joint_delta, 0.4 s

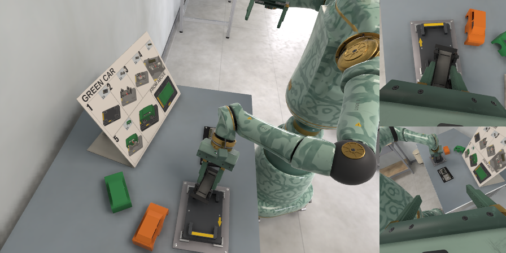R joints 63 42 -36 141 -115 86 -19, 330 -41 334, 12 81 -57, 99 -14 1, 110. L joints 43 80 -56 113 79 -107 -31, 391 526 79, 11 51 -85, 98 -21 0, 37. Torso joints 358. Base. Camera 390 909 746, 12 -65 -75, -97 -25 6

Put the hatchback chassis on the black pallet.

L505490510372542490539492
